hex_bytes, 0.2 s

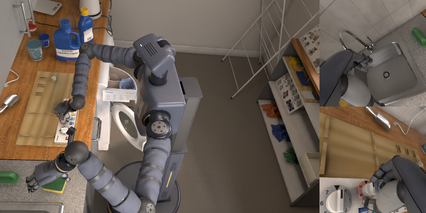R -350 1374 1027, 1 100 1, -88 0 47, 18, tips 15 24 124, 15 70 125, 6 44 70, -10 41 61, -22 40 56. L -253 1029 496, 0 100 0, 99 0 17, 96, tips 15 12 123, 21 -106 124, 4 -106 125, -13 -107 122, -28 -104 102. Base. Camera 1431, 10 76 65, 99 -13 0

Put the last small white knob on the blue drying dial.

7F6802744800800800CEC8008008008008008008007FC8118007F981E7FE7FD80C800800800800800800000800800800800800800800800800800800800800800800800800800
